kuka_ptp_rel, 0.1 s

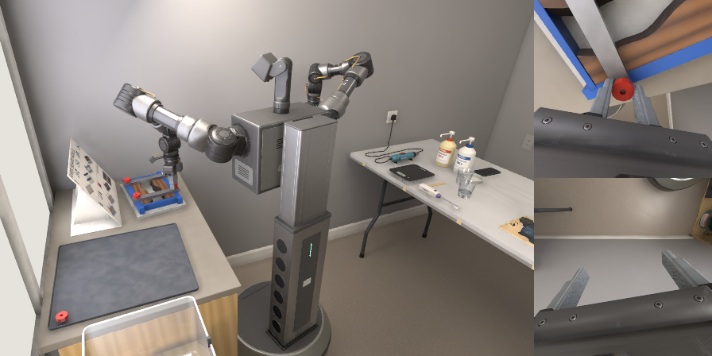R joints -10 123 8 121 -69 26 131, 364 -505 263, 0 0 -100, 0 100 0, 110. L joints -65 146 39 120 -49 2 34, 449 291 82, 0 0 -100, 73 -68 0, 31. Torso joints 716. Base. Camera -939 873 869, 69 -57 -45, -62 -78 4

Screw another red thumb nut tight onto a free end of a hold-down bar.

R: PTP_REL {A1 -0.04, A2 0.03, A3 0.05, A4 0.05, A5 0.02, A6 -0.01, A7 0.09}
L: PTP_REL {A1 0.29, A2 0.10, A3 -0.69, A4 0.02, A5 0.80, A6 0.00, A7 -12.07}
L: GRIP(22.7)
